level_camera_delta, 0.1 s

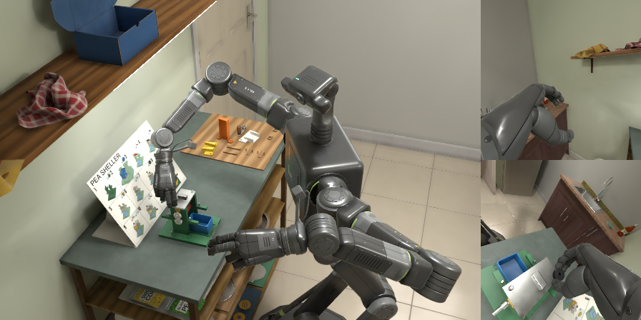R -280 1216 1416, 0 100 0, 9 0 -100, 20, tips 16 30 124, 24 64 125, 6 65 125, -10 40 65, -21 39 59. L -62 875 848, -67 66 35, 73 50 47, 61, tips 15 -8 124, 24 -85 125, 6 -85 125, -10 -40 66, -21 -39 59. Base. Camera 1382, -2 59 80, 100 3 0

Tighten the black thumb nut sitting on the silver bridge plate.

R500500499501511500485t500508498i500496500m500496499r499500499l501500499 L500500500500500500501t500500500i500500500m500500500r500500500l500500500
